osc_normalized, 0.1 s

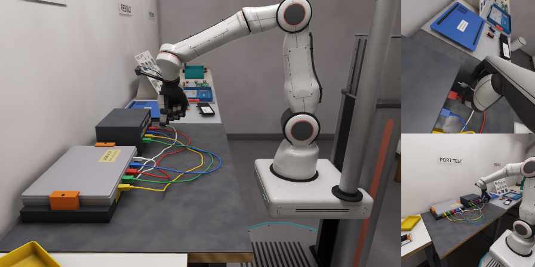R 545 -150 35, 13 23 -97, -10 -97 -24, 0, tips 25 53 154, 26 81 156, 9 64 89, -14 61 79, -31 60 72. Base. Camera 404 935 417, 0 -94 -35, -100 0 0

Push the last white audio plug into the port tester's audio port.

[0.011, 0.000, 0.005, 0.000, 0.000, 0.000, 1.00, 0.002, 0.023, -0.012, 0.007, -0.018, -0.011, 0.000, 0.000, 0.000, 0.000, 0.000, 0.000, 0.000, 0.000, 0.000, 0.000, 0.000, 0.000]
